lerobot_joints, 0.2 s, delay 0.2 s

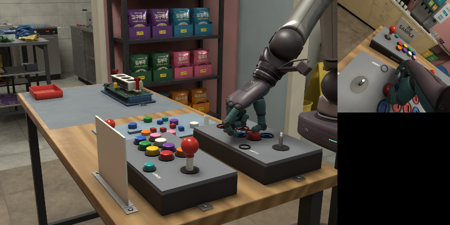R joints -12 18 16 102 -39 33 54, 542 189 54, -1 1 -100, 100 -2 -1, 22, tips 16 22 105, 17 75 108, 7 44 74, -9 40 65, -21 39 59. Torso joints 505. Camera 1038 923 363, -36 -89 -28, -92 38 -1
{"j1.pos": -11.9, "j2.pos": 17.7, "j3.pos": 15.9, "j4.pos": 101.6, "j5.pos": -38.5, "j6.pos": 33.2, "j7.pos": 54.2, "grip.pos": 23, "thumb_x.pos": 16.2, "thumb_y.pos": 21.7, "thumb_z.pos": 105.3, "index_x.pos": 16.6, "index_y.pos": 74.8, "index_z.pos": 108.1, "middle_x.pos": 6.7, "middle_y.pos": 43.5, "middle_z.pos": 74.1, "ring_x.pos": -9.4, "ring_y.pos": 40.4, "ring_z.pos": 65.4, "little_x.pos": -21.0, "little_y.pos": 38.8, "little_z.pos": 59.2, "t1.pos": 505.5}

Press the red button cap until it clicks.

{"j1.pos": -6.4, "j2.pos": 20.9, "j3.pos": 14.7, "j4.pos": 94.5, "j5.pos": -36.3, "j6.pos": 36.4, "j7.pos": 44.2, "grip.pos": 37, "thumb_x.pos": 16.4, "thumb_y.pos": 11.7, "thumb_z.pos": 108.3, "index_x.pos": 16.1, "index_y.pos": 77.2, "index_z.pos": 108.1, "middle_x.pos": 6.7, "middle_y.pos": 43.6, "middle_z.pos": 73.5, "ring_x.pos": -9.5, "ring_y.pos": 40.4, "ring_z.pos": 64.7, "little_x.pos": -20.8, "little_y.pos": 38.8, "little_z.pos": 59.2, "t1.pos": 505.2}
